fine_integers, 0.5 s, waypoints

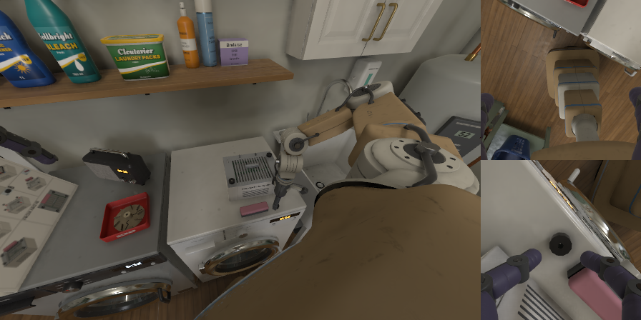R 219 -429 50, 1 0 -100, -29 96 -1, 37, tips 0 -27 146, 0 27 147. L 398 95 486, 0 0 -100, 0 -100 0, 126, tips 0 75 146, 0 -74 147. Base. Head -45 44. Camera 73 -61 646, 51 -51 -70, -71 -71 0
21909,-42861,4973,-4666,31005,-78,3682,0,-2678,14589,0,2663,14674,39817,9526,48576,-31394,2,35,12610,0,7456,14601,0,-7406,14654,0,0,0,-7841,7687

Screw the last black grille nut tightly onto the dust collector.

21949,-42832,1730,-4665,31014,-84,3742,0,-2678,14594,0,2668,14635,39825,9513,48579,-31403,2,20,12610,0,7457,14601,0,-7407,14654,-33,-51,-1,-7834,7683
